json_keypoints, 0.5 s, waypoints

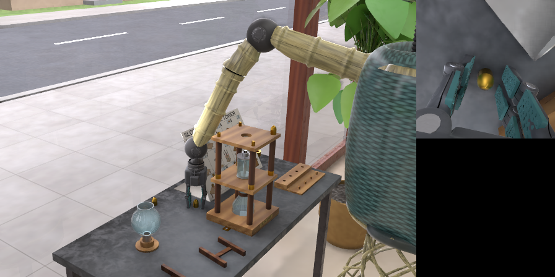R 773 -57 21, 0 0 -100, -90 -44 0, 42. Base. Camera -118 1305 919, 49 -79 -36, -85 -53 1
{"arm": {"points": [773.4, -56.6, 141.0, 801.1, -43.2, 21.0, 745.5, -70.4, 21.0]}, "base": [0.0, 0.0, 0.000]}

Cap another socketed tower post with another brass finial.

{"arm": {"points": [773.1, -56.7, 141.2, 782.0, -52.5, 21.2, 764.1, -61.3, 21.2]}, "base": [0.0, 0.0, 0.001]}
